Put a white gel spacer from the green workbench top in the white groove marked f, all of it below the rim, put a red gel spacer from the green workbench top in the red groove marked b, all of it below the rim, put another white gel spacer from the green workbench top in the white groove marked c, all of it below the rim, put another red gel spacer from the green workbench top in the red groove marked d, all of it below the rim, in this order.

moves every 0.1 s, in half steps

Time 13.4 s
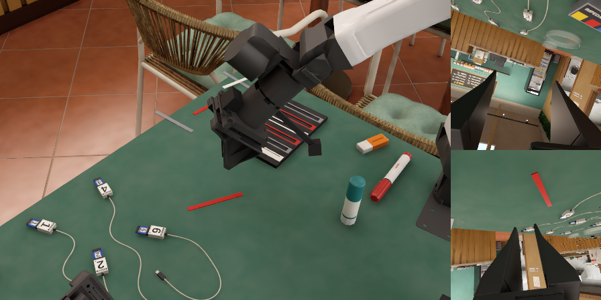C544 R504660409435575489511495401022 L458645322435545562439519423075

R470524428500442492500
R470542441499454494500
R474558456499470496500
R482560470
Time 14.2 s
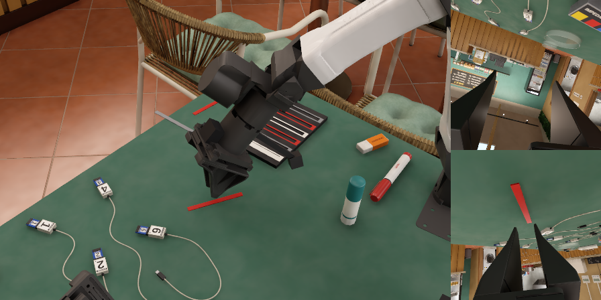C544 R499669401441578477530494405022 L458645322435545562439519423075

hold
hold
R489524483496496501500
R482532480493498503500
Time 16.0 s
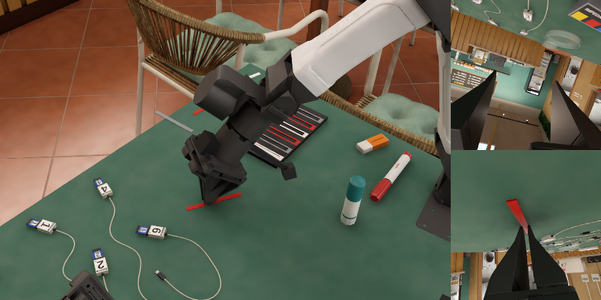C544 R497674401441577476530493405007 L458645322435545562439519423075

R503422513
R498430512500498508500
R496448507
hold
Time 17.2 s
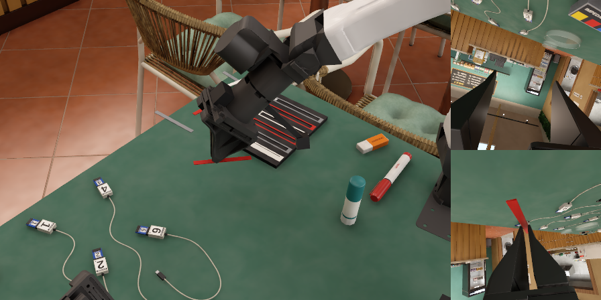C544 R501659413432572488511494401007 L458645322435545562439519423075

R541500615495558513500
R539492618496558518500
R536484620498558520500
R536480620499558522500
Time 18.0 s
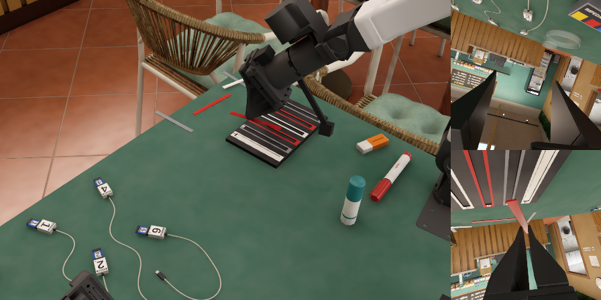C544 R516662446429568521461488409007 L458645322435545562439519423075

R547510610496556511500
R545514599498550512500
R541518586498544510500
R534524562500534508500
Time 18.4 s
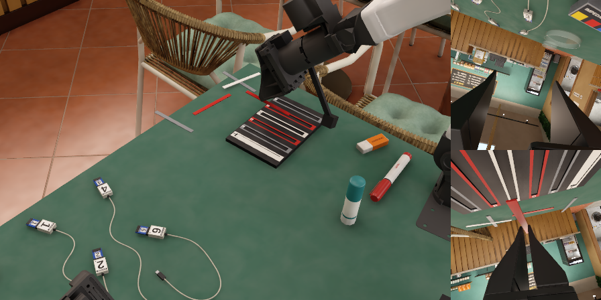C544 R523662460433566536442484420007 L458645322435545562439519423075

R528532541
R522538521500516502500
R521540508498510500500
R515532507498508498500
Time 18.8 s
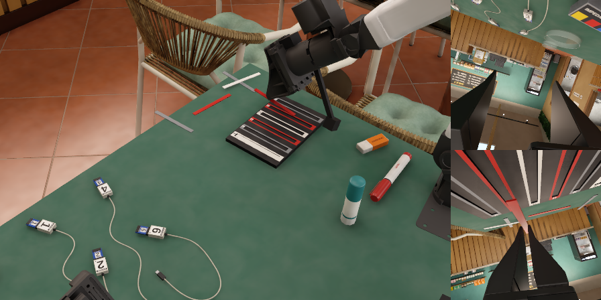C544 R526666464435565540436483425007 L458645322435545562439519423075

hold
hold
hold
R505502505505502505500
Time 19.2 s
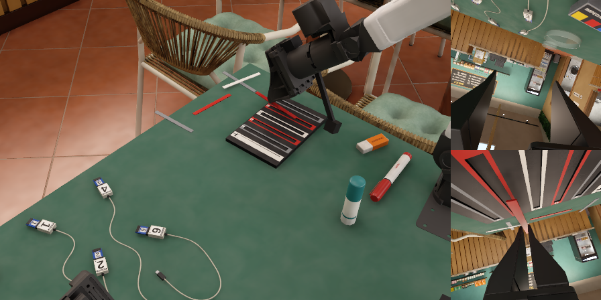C544 R527667464436565540436483425007 L458645322435545562439519423075

R508496502509496508500
R515498499509496506500
R521500498
R520494502511498504500
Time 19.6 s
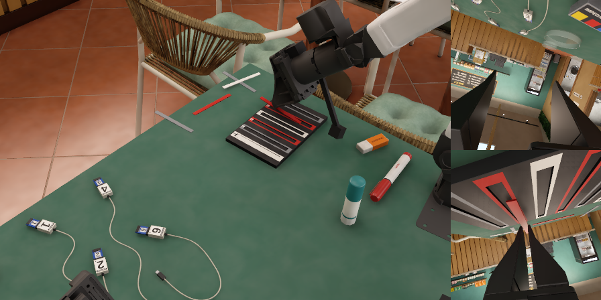C544 R529669462436565540436483425007 L458645322435545562439519423075

R522492503513500505500
R522494501514500503500
R521496498514502501500
R516496499515502499500
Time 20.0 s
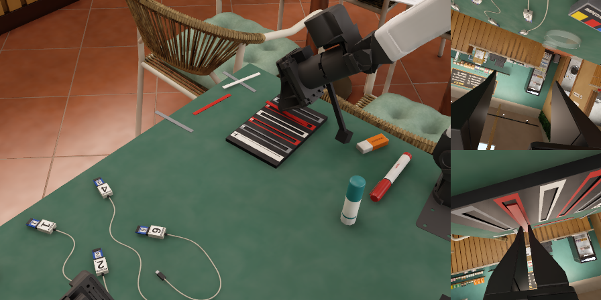C544 R532671461436565541436485424007 L458645322435545562439519423075

R512494500515502499500
R510494500515502497500
R509496498515502497500
R509498498
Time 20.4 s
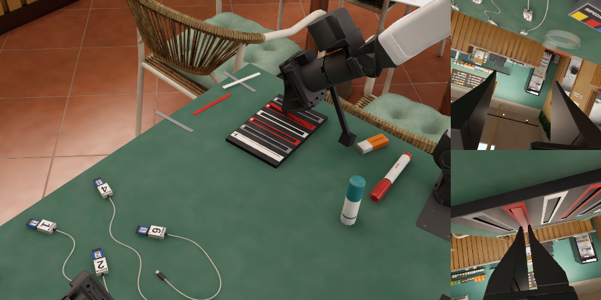C544 R534671460438565543436489424007 L458645322435545562439519423075

R507498497513500499500
hold
R504494501
hold
hold
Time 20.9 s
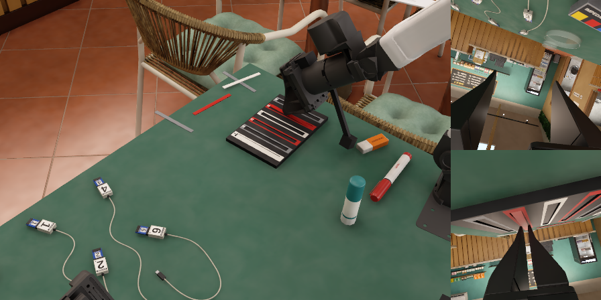C544 R534672459438564545435490424007 L458645322435545562439519423075

R504494501508500500510
R504494501508500500506
hold
R502494500
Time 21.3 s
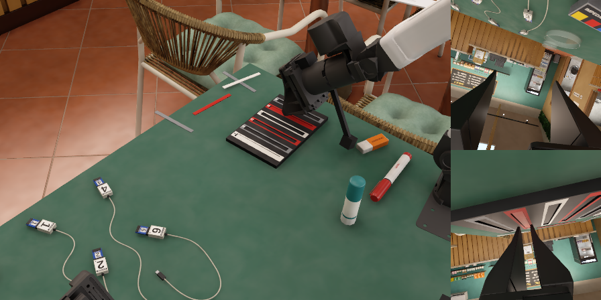C544 R534672459438564545435491424013 L458645322435545562439519423075

R503482496504498499500
R507464487497492493500
R502446488494482491508
R495436497492466490500
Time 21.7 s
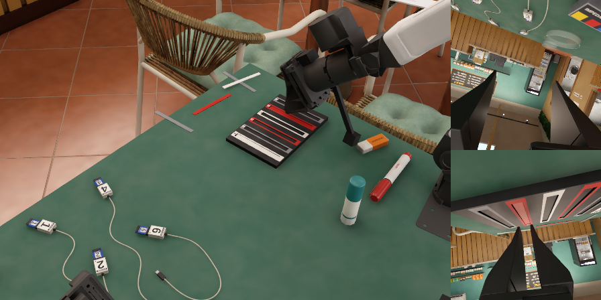C544 R535670459439566544436492424013 L458645322435545562439519423075

R479436514493452494500
R475454523495442495500
R476480526495436493500
R477506520494432489500
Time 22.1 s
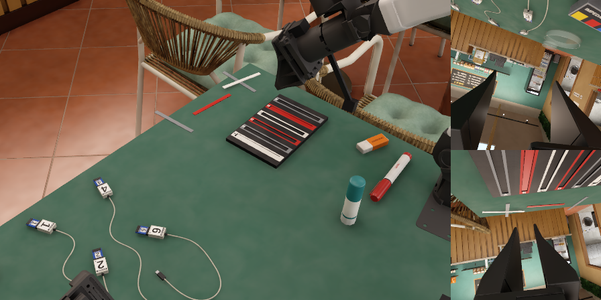C544 R530659466431565531453493412021 L458645322435545562439519423075

R483518515492432488500
R483516515492432488500
R482510519494432491500
R482506519493434492500
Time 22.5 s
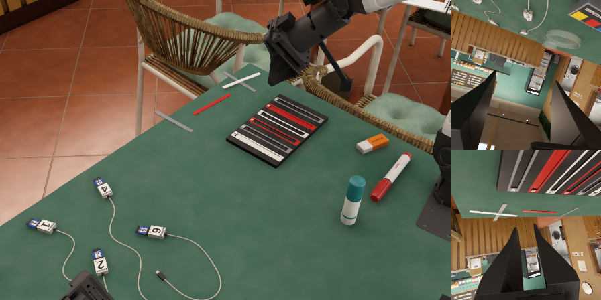C544 R526660471429569511478494403021 L458645322435545562439519423075

R486508518493434492500
R491510514491436492500
R493512513492436490500
R493512513490436490500
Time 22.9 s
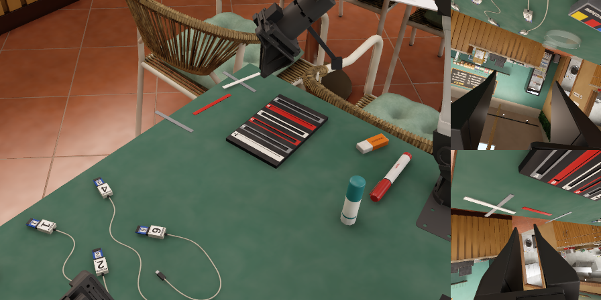C544 R523660476430571495501495400021 L458645322435545562439519423075

R493510513490436490500
R495510513488436489500
R498510512488438489500
R496512509488438489500
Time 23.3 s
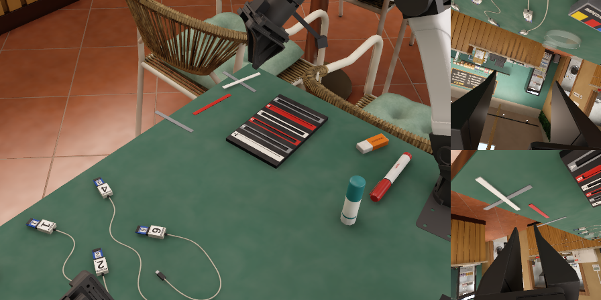C544 R518660484437574476531496405021 L458645322435545562439519423075

R490522508489442492500
R478536508491450494500
R473554503493464496500
R473568492493478496500
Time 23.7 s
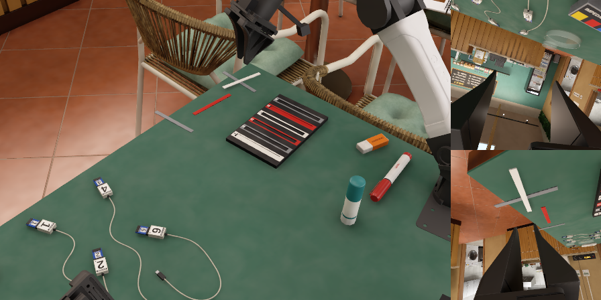C544 R513663490444576466549497413021 L458645322435545562439519423075

R481568484491490496500
R485556476490494498500
R486542479492496498500
hold
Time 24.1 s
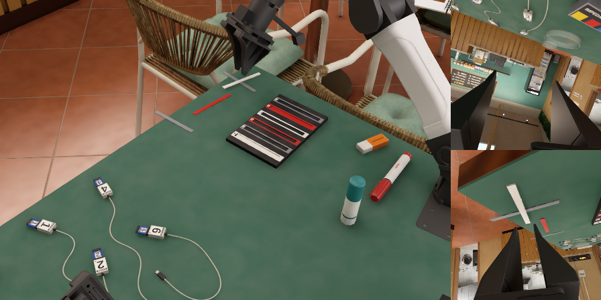C544 R512668488446576463551494414021 L458645322435545562439519423075

hold
hold
R480504496503500505500
R470488498511500508500
R466500495511500506500
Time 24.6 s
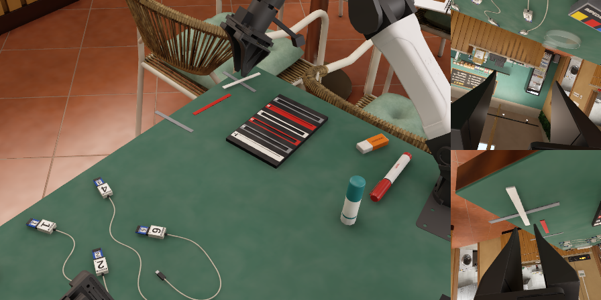C544 R512669488447576462551494414021 L458645322435545562439519423075

R467514493510500502500
R475526495508500500500
R484538497505500497500
R494544499
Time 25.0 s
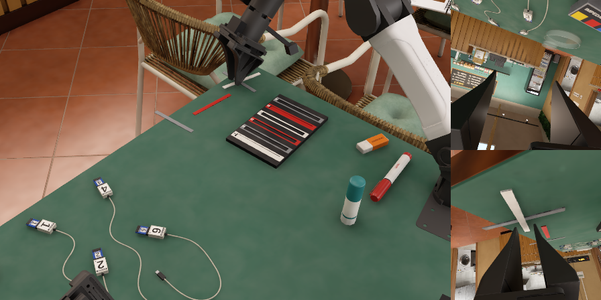C544 R509673485447576462552494415021 L458645322435545562439519423075

R498546500501502494500
R500544500
R500544498499500494479
hold
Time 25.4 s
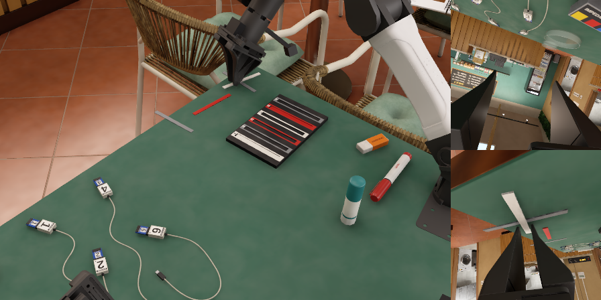C544 R508674486446576463552495415007 L458645322435545562439519423075

hold
R503544495
R503536495
R504496493501500496500
R506454491505500497500
R506428489506500499500
R509412488
R506412489508500502500
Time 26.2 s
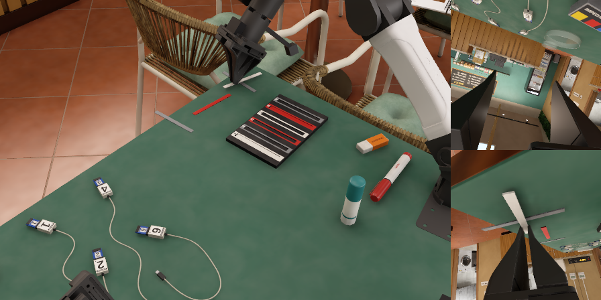C544 R509672485447576463552494415007 L458645322435545562439519423075

R502420492
hold
hold
R496438501508508502509
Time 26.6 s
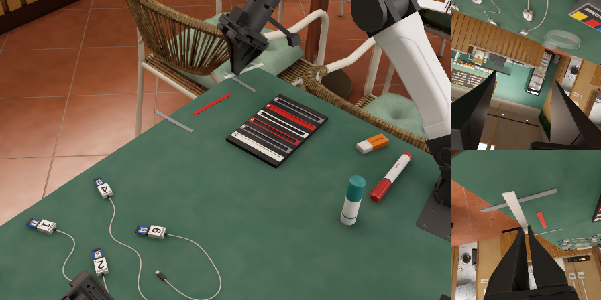C544 R509666485446576464552496415007 L458645322435545562439519423075

R491418506509516504500
R485414511512530509500
R481420510517542516500
R483438505519552518500
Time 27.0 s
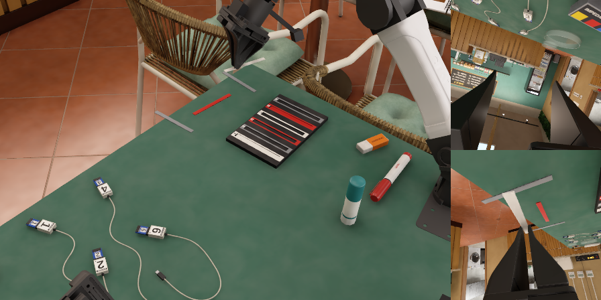C544 R509660485443576469544497410007 L458645322435545562439519423075

R488464498517558518500
R488480498515564517500
R488484500515566517500
R490478500515568517500
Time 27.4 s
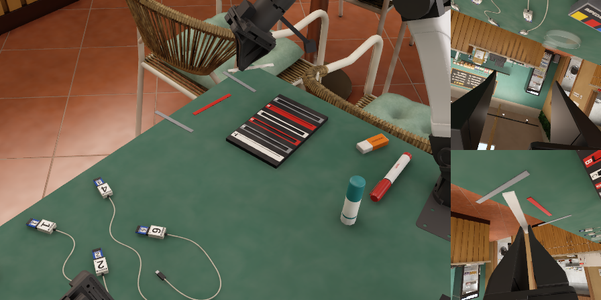C544 R512661479436575485522499402007 L458645322435545562439519423075

R492470500516570520500
R494466499516570520500
R501466496516572520500
R503470495514572519500
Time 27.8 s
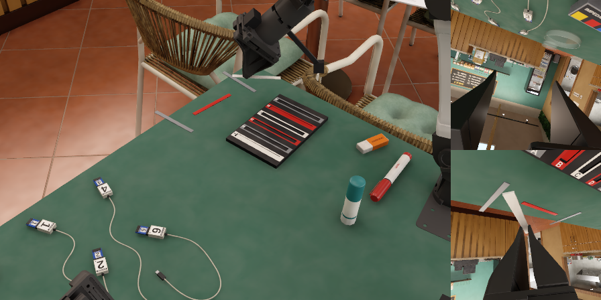C544 R514661475432573506494502400007 L458645322435545562439519423075

R506474493512572519500
R508476491512574519500
R510476490510574519500
R513476488510574519500
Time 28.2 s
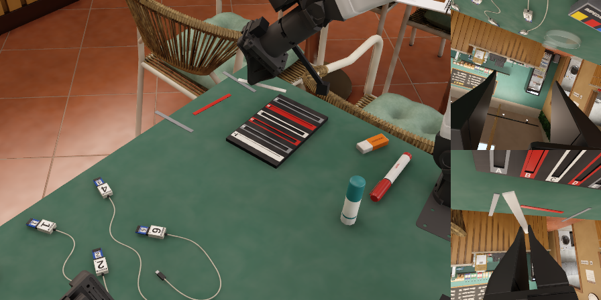C544 R517662470435571527466504406007 L458645322435545562439519423075

R515478489512574519500
R515480487512568519500
R515486485510562519500
R513496484509548516500
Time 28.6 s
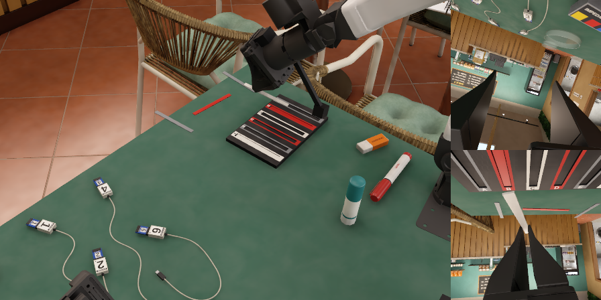C544 R519662465441568544444505417007 L458645322435545562439519423075

R511504486
R511510488506522509500
R508510489
R503500495507508508500
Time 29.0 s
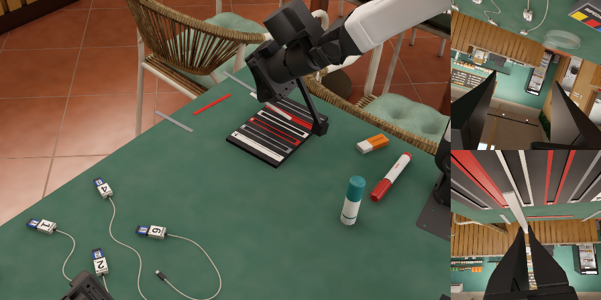C544 R522666462447567552433505426007 L458645322435545562439519423075

R498492500
R495486503506504509500
hold
hold
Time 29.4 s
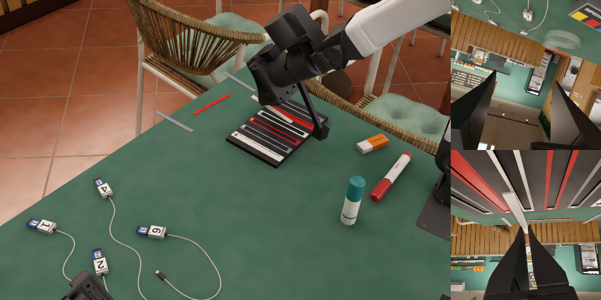C544 R522667461448567553432505427007 L458645322435545562439519423075

R498490498
R502494492504504509500
R507500487
R510502484
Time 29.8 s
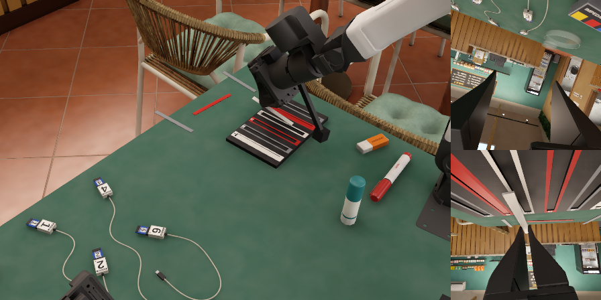C544 R523668460447566553432505427007 L458645322435545562439519423075

R506498479502502511500
R503494478501500513500
R501492478499500514500
R502490480497498516500
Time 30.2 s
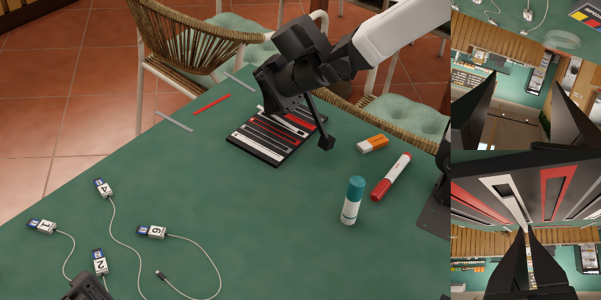C544 R525670457447567553432504427007 L458645322435545562439519423075

R503492486
R504492491495498515500
R503492495495500515500
R503492495493498515500
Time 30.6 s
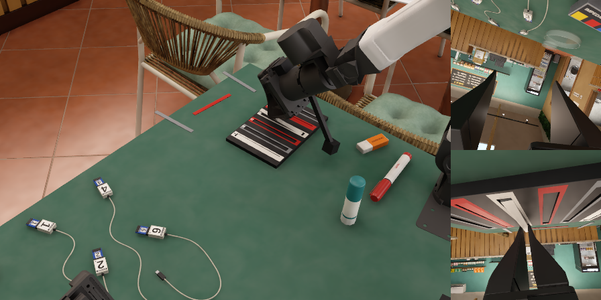C544 R527671456445566551432501426007 L458645322435545562439519423075

R505494497
R507494497495500513500
hold
R502492498
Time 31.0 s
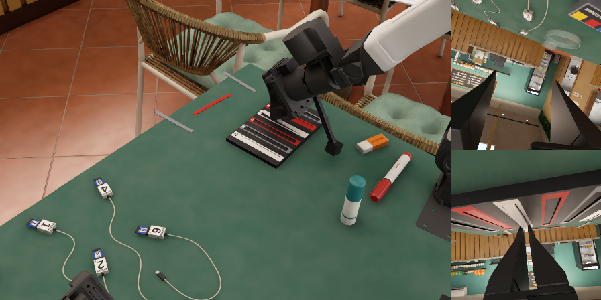C544 R528672456443566550433498426007 L458645322435545562439519423075

hold
hold
R500494498499502506510
R500494498499502506506
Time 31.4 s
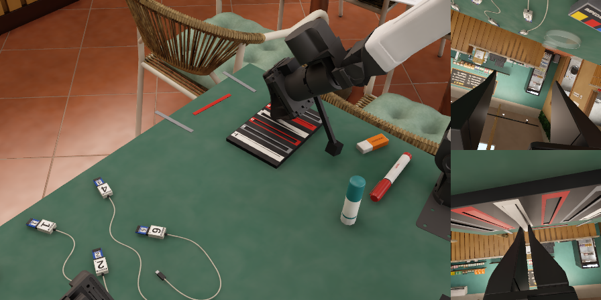C544 R528671456443565550433497426016 L458645322435545562439519423075

hold
hold
R503482496497498504500
R506462489495496497500
R502444488493486492508
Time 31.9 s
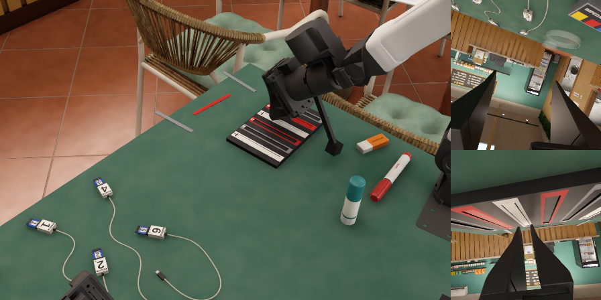C544 R528671455443565549433497426013 L458645322435545562439519423075

R491430492496470491500
R473432501498454491500
R468454508498444491500
R468480506496436489500
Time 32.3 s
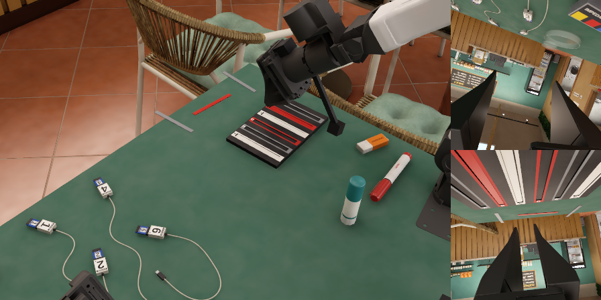C544 R525661457438566542442498418021 L458645322435545562439519423075

R467502501495432487500
R467518499493430486500
R470518496491428486500
R470512498492430490500
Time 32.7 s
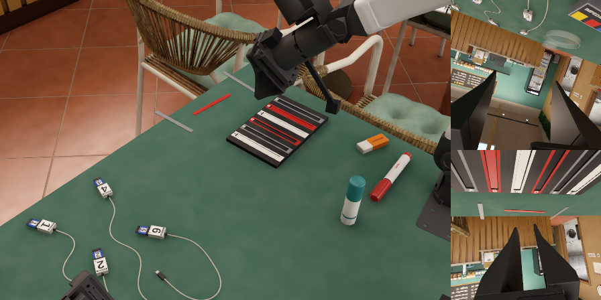C544 R520661459432570524466499406021 L458645322435545562439519423075

R469508500491432492500
R471508500491432492500
R476510499491434492500
R480510498490434490500
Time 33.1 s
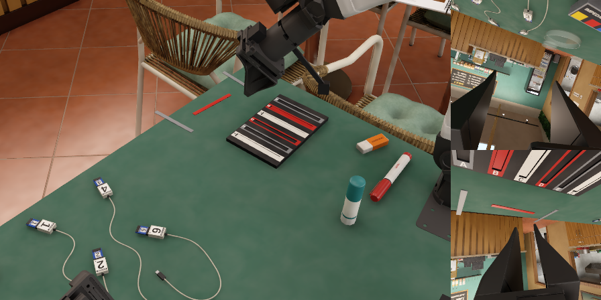C544 R514661462430572504493499400021 L458645322435545562439519423075

R482510496490436490500
R482510496488436489500
R484510499488436491500
R489512496486436489500
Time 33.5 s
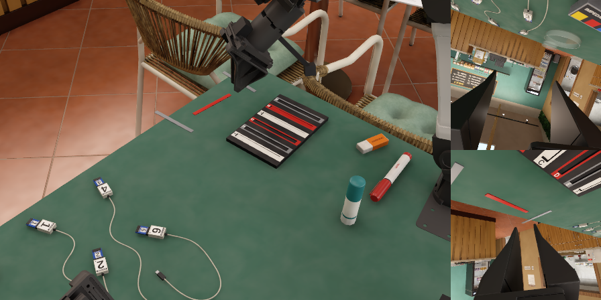C544 R508660465434574485520498402021 L458645322435545562439519423075

R491512492486436489500
R490512490486438489500
R486510487486438489500
R480520488488442491500
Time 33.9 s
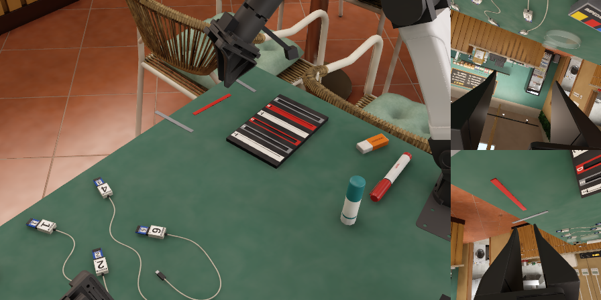C544 R503660468442575468544497410021 L458645322435545562439519423075

R470536488491450494500
R469554483493464496500
R472570480493478496500
R479568473491488496500
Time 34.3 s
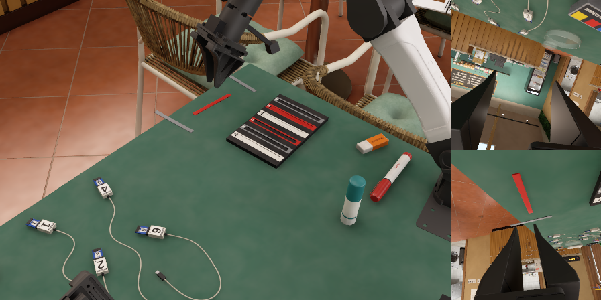C544 R498664470449576459559496420021 L458645322435545562439519423075

R483556472
R488540479494496499500
hold
hold
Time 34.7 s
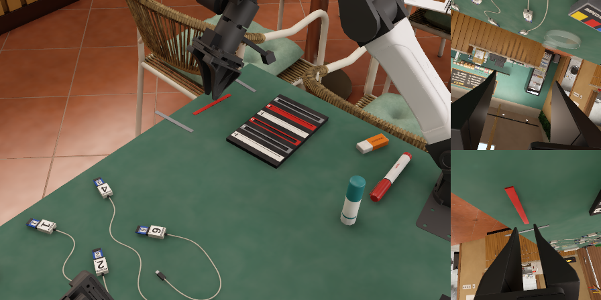C544 R497669467452576456561493421021 L458645322435545562439519423075

hold
R484536488
R479546485497498504500
R479554485
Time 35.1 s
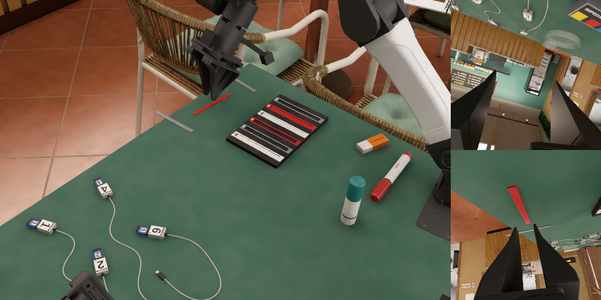C544 R496670467451576457561495421021 L458645322435545562439519423075

R483560482
R487556485494500499500
R490550488
R492544488494500499500
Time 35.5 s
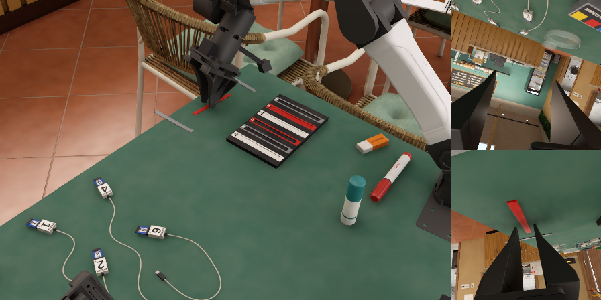C544 R495674466451576457561495421021 L458645322435545562439519423075

hold
R495538487495500497479
hold
hold
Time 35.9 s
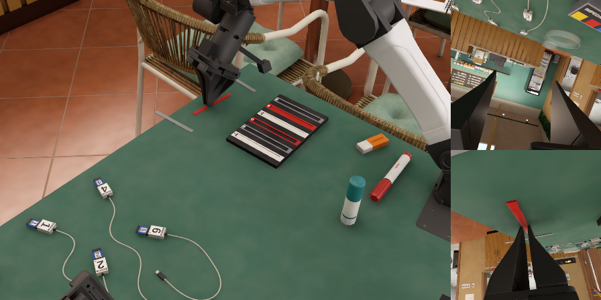C544 R495674466451576457561495421007 L458645322435545562439519423075

hold
R497530487
R499490485498498500500
R501446486499498504500
R501422486501498506500
R503406484503498507500
R500404488
